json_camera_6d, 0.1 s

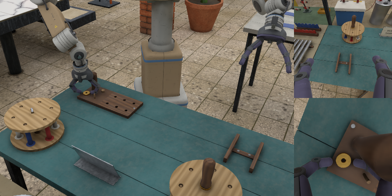R -279 -21 1372, 1 71 70, 99 7 -9, 40, tips 0 -29 130, 0 28 130. L 390 -109 987, -29 92 -25, -93 -21 30, 126, tips 0 74 146, 0 -74 147. Base. Camera 776, 0 -82 -57
{"right": {"position": [-0.279, -0.021, 1.372], "rotation": [0.113, -0.697, 0.708, 0.993, 0.070, -0.090], "gripper": 0.040, "thumb": [0.000, -0.029, 0.130], "index": [0.000, 0.028, 0.130]}, "left": {"position": [0.390, -0.109, 0.987], "rotation": [-0.227, -0.325, -0.918, -0.928, -0.212, 0.305], "gripper": 0.126, "thumb": [0.000, 0.074, 0.146], "index": [0.000, -0.074, 0.147]}, "base": [0.000, 0.000, 0.000]}

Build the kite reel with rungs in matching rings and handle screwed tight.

{"right": {"position": [-0.278, -0.017, 1.375], "rotation": [0.113, -0.696, 0.709, 0.993, 0.070, -0.091], "gripper": 0.040, "thumb": [0.000, -0.029, 0.130], "index": [0.000, 0.028, 0.131]}, "left": {"position": [0.390, -0.109, 0.987], "rotation": [-0.227, -0.325, -0.918, -0.928, -0.212, 0.305], "gripper": 0.126, "thumb": [0.000, 0.075, 0.146], "index": [0.000, -0.074, 0.147]}, "base": [0.000, 0.000, 0.000]}
